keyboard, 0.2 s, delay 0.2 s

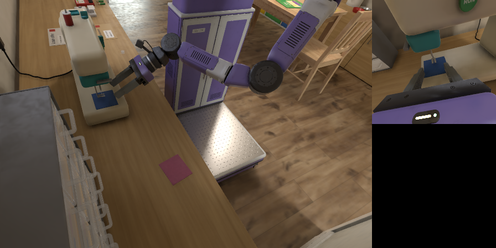R -205 517 602, -76 53 -37, -44 0 90, 61. Camera 625, 9 75 66, 99 -11 0

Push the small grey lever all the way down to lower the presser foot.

> d16 r34 s15 e4 x60
